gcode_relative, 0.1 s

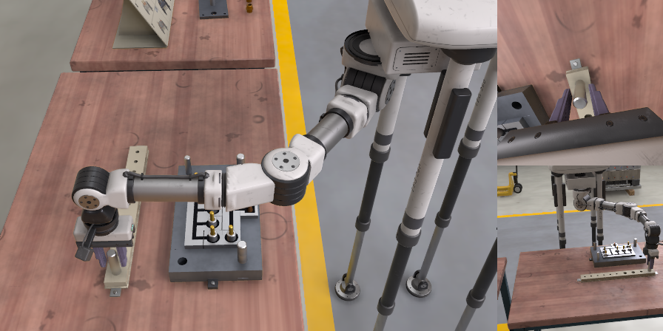R 829 300 914, 0 0 -100, 100 -4 0, 33. Base. Camera 582 1038 1895, -4 -71 -70, -100 7 -1

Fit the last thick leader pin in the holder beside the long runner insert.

G91 G1 X0.0 Y0.0 Z0.0 A0.0 B0.0 C0.0 S0.0
